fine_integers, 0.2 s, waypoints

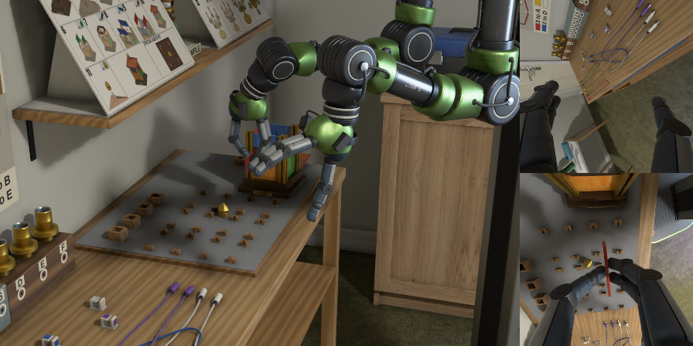R 510 -68 154, -4 3 -100, -93 35 5, 0, tips 0 -8 145, 12 9 147, -12 9 147. L 461 419 272, 65 28 -71, -65 -29 -71, 126, tips 0 75 145, 12 -74 147, -12 -74 147. Base. Camera 544 1637 790, -3 -93 -37, -100 3 0
50970,-6833,15377,17803,-25731,-763,0,0,-761,14548,1151,879,14677,-1151,884,14665,46080,41932,27217,-20382,13229,-5496,12610,0,7518,14543,1151,-7409,14653,-1152,-7409,14653,0,0,0

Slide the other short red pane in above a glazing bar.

47636,-11884,19362,17738,-25747,-937,0,0,118,14173,1151,175,14400,-1151,183,14388,46096,41949,27207,-20391,13232,-5480,12610,0,7520,14542,1152,-7410,14652,-1151,-7410,14652,1,2,-3
